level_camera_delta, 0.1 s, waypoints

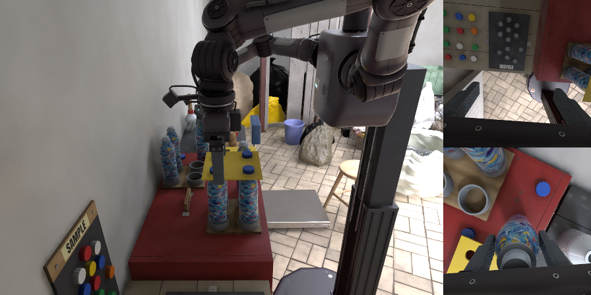R -123 544 1333, -17 98 -9, -47 0 88, 62. L -15 293 537, 0 100 0, 3 0 100, 110. Base. Camera 1602, -2 43 90, 100 4 0

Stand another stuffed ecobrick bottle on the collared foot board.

R500460500500501501488 L500500500500500500500 B500500500
